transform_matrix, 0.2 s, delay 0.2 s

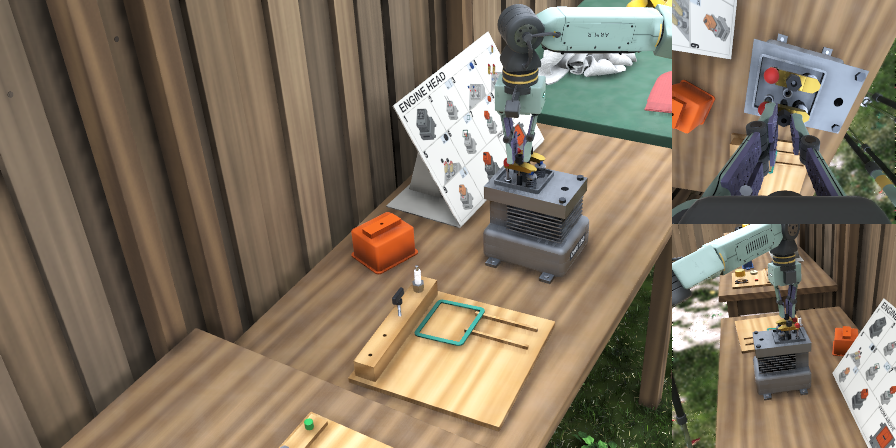R 645 76 241, 0 0 -100, -80 -60 0, 14. Base. Camera -440 1065 1088, 73 -39 -56, -53 -84 -11
matrix: 0.605 -0.796 0.001 0.645 -0.796 -0.605 0.001 0.076 0.000 -0.001 -1.000 0.241; gripper: 0.014
base: 0.000 0.000 0.000

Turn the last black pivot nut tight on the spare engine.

matrix: -0.303 -0.953 0.002 0.647 -0.953 0.303 -0.001 0.076 0.000 -0.002 -1.000 0.240; gripper: 0.000
